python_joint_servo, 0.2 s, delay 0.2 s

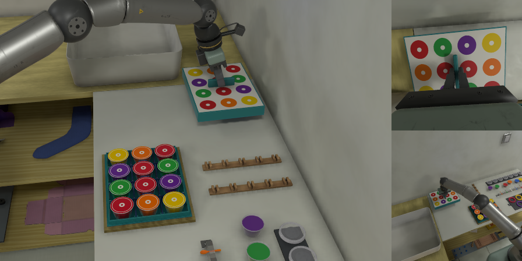R joints -25 66 -4 41 -2 60 23, 752 295 94, 25 1 -97, 3 -100 0, 9. Torso joints 500. Camera 471 -909 843, 14 79 -60, 99 -17 1
arm.servo_j([-0.442, 1.145, -0.066, 0.707, -0.040, 1.052, 0.410])
arm.gripper.move(0.009)
torso.move(0.500)

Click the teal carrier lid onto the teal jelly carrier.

arm.servo_j([-0.397, 0.854, -0.065, 1.238, -0.043, 0.809, 0.358])
arm.gripper.move(0.000)
